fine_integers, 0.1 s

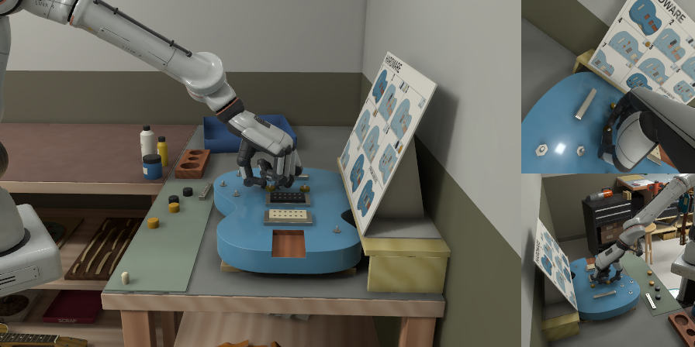R 617 -255 64, 0 0 -100, 77 -64 0, 3, tips 25 50 154, 25 87 157, 9 62 105, -14 57 94, -30 55 85. Base. Camera -4 -1145 512, 52 78 -35, 83 -56 0
61724,-25450,6439,28418,13361,-24,289,2480,5049,15379,2515,8746,15688,859,6190,10543,-1379,5722,9361,-2996,5529,8479,0,0,0

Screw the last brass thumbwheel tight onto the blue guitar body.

61962,-25700,6591,27921,14428,140,0,2589,5972,14938,2718,7631,15185,859,6140,10192,-1379,5722,9061,-2946,5529,8179,6,5,2
